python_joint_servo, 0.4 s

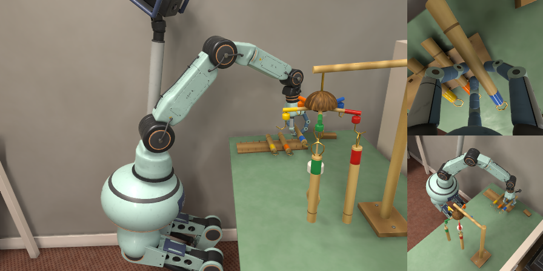R joints -22 27 82 -9 52 87, 550 205 68, 13 0 -99, 50 -87 6, 26, tips 0 -20 146, 22 13 146, -16 7 145. Torso joints 79. Base. Camera 213 -1007 641, -6 91 -42, 100 2 -9
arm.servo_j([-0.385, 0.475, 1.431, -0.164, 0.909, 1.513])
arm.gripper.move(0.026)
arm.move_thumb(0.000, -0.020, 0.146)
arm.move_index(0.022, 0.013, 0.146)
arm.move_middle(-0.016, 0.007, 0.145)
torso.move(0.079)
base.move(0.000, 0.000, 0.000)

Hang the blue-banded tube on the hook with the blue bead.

arm.servo_j([-0.386, 0.468, 1.424, -0.162, 0.925, 1.511])
arm.gripper.move(0.010)
arm.move_thumb(0.000, -0.016, 0.144)
arm.move_index(0.013, 0.007, 0.143)
arm.move_middle(-0.010, 0.006, 0.143)
